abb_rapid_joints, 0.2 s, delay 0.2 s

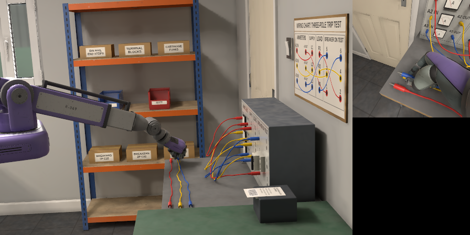R joints -11 70 99 8 -26 35, 720 178 828, 13 49 -86, 94 -32 -4, 0, tips 15 40 122, 16 63 122, 6 33 78, -8 30 70, -17 31 62. Torso joints 697. Base. Camera 26 -1797 1391, 33 93 -18, 94 -34 -5
MoveAbsJ [-11.0,69.9,98.6,8.1,-25.8,35.0], vmax, fine, tool0;
g_MoveTo 0.0;
Set_thumb [15.5,39.8,121.8];
Set_index [15.6,63.4,122.1];
Set_middle [6.3,33.5,77.7];
Set_ring [-8.0,29.8,69.8];
Set_little [-17.1,30.9,62.1];
Set_torso [696.7];
Set_base [0.0,0.0,0.0];

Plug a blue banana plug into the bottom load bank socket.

MoveAbsJ [-11.1,69.6,99.8,8.1,-25.4,35.0], vmax, fine, tool0;
Set_thumb [15.7,43.3,120.7];
Set_index [15.6,60.8,122.1];
Set_middle [6.3,33.4,78.4];
Set_ring [-8.6,29.8,70.4];
Set_little [-17.2,30.9,64.8];
Set_base [-0.1,-0.1,0.0];
